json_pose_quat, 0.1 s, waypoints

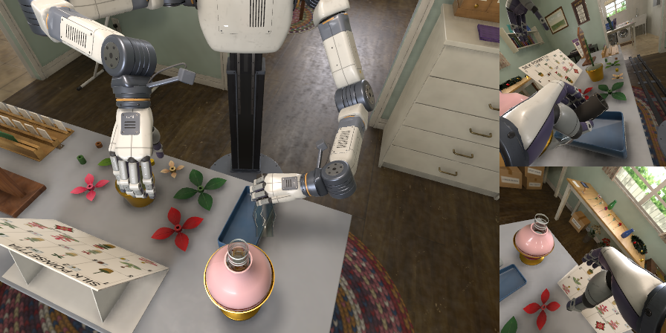R 645 -178 359, 0 3 -100, 100 0 0, 89, tips 15 -5 124, 21 99 125, 4 98 125, -12 99 122, -28 99 105. L 539 62 149, -29 -38 -88, -13 93 -35, 35, tips 16 -21 124, 21 -71 126, 4 -71 125, -12 -72 122, -27 -69 110. Base. Camera 1022 16 829, -64 0 -77, -1 100 1
{"right": {"position": [0.645, -0.178, 0.359], "rotation": [0.012, -0.708, -0.706, -0.010], "gripper": 0.089, "thumb": [0.015, -0.005, 0.124], "index": [0.021, 0.099, 0.125], "middle": [0.004, 0.098, 0.125], "ring": [-0.012, 0.099, 0.122], "little": [-0.028, 0.099, 0.105]}, "left": {"position": [0.539, 0.062, 0.149], "rotation": [0.156, 0.038, -0.969, 0.188], "gripper": 0.035, "thumb": [0.016, -0.021, 0.124], "index": [0.021, -0.071, 0.126], "middle": [0.004, -0.071, 0.125], "ring": [-0.012, -0.072, 0.122], "little": [-0.027, -0.069, 0.110]}, "base": [0.000, 0.000, 0.000]}

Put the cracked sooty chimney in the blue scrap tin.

{"right": {"rotation": [0.012, -0.706, -0.708, -0.009], "index": [0.021, 0.099, 0.126], "middle": [0.004, 0.100, 0.125], "little": [-0.028, 0.100, 0.105]}, "left": {"position": [0.537, 0.058, 0.145], "rotation": [0.125, 0.009, -0.978, 0.169], "gripper": 0.021, "thumb": [0.016, -0.051, 0.114], "index": [0.021, -0.054, 0.121], "middle": [0.004, -0.062, 0.123], "ring": [-0.012, -0.067, 0.121], "little": [-0.027, -0.069, 0.109]}, "base": [0.000, -0.001, -0.001]}
